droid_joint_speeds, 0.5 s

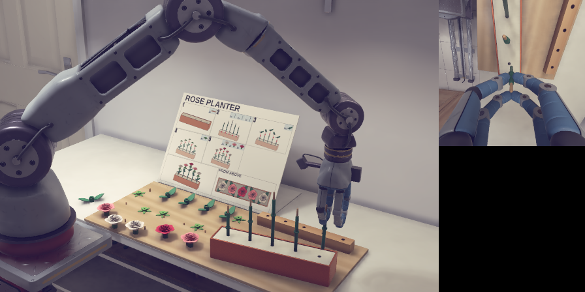R joints 46 48 84 0 49 -56, 681 -468 164, 0 1 -100, 99 17 0, 2, tips 18 -10 146, 18 9 146, -18 4 146, -18 -7 146. Torso joints 499. Base. Camera -416 -927 802, 76 53 -37, 57 -82 0

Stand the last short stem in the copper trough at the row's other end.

[0.00, 0.01, 0.00, 0.00, -0.01, 0.00, 1.00, 0.000, 0.004, -0.002, 0.000, -0.002, -0.002, 0.000, -0.002, -0.002, 0.000, 0.004, -0.003, 0.000, 0.000, 0.000, 0.000]
